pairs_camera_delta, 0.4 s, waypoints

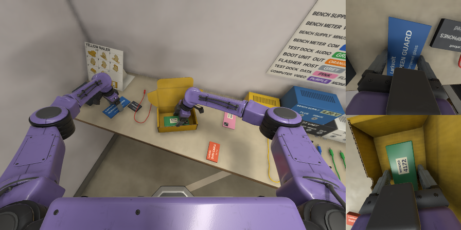R 25 25 778, -34 55 76, -9 -83 56, 76. L -364 -58 850, 0 56 83, 80 50 -34, 82. Base. Head 0 56. Camera 685, 0 -56 -83

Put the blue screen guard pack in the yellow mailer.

R: position x=+21 y=-34 z=-88 rotation rx=-1.3 ry=+4.6 rz=+5.5 grip=-3 | L: position x=+2 y=-22 z=-35 rotation rx=-0.1 ry=+2.1 rz=+3.1 grip=-8 | base forward=+0 left=+0 turn_left=+0.0 | head pan=-0.1 tilt=-0.1
